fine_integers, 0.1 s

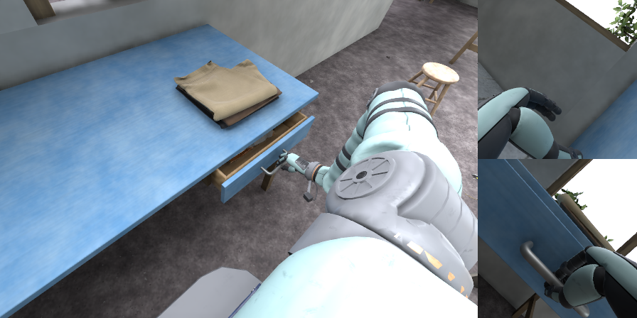R 311 -515 703, 53 1 -85, 85 2 53, 0, tips 13 36 103, 19 42 105, 4 39 102. L 515 284 988, 71 0 -71, -71 0 -71, 54, tips 13 -6 105, 18 -73 105, 3 -73 105. Base. Head -43 49. Camera 114 -55 1356, 38 -45 -81, -68 -73 9
31108,-51460,70303,18893,19246,5536,0,1341,3607,10329,1879,4216,10511,412,3940,10248,51544,28355,98782,-17616,17583,-7304,5417,1252,-592,10469,1776,-7286,10540,307,-7252,10525,0,0,0,-7515,8483

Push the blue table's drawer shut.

32951,-51396,70413,18882,19252,5522,0,1594,5623,9353,1634,2782,9796,440,3763,10152,51557,28369,98748,-17632,17587,-7317,5392,1258,-595,10471,1770,-7252,10530,310,-7271,10527,1,-3,0,-7507,8481
